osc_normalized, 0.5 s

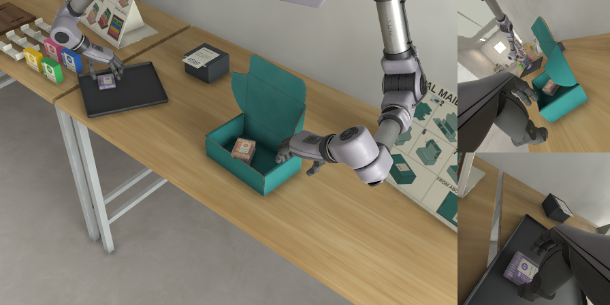R -14 -630 856, -1 1 -100, -65 76 2, 65, tips 15 7 124, 24 87 125, 5 87 125, -14 87 122, -36 87 110. L 264 165 987, -10 -24 -97, 35 90 -26, 52, tips 15 -13 124, 23 -80 126, 5 -80 125, -14 -81 122, -35 -81 109. Base. Camera 1239 416 1915, -67 -31 -67, -42 91 0

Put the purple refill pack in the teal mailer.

[0.002, -0.001, -0.101, -0.005, -0.011, -0.003, -0.33, -0.002, 0.009, 0.000, 0.000, 0.000, 0.000, 0.000, 0.000, 0.000, 0.000, 0.000, 0.000, 0.000, 0.000, 0.000, 0.000, 0.000, 0.000, 0.000, 0.000, 0.000, -0.08, 0.000, 0.000, 0.000, 0.000, 0.000, 0.000, 0.000, 0.000, 0.000, 0.000, 0.000, 0.000, 0.000, 0.000, 0.000, 0.000, 0.000, 0.000]
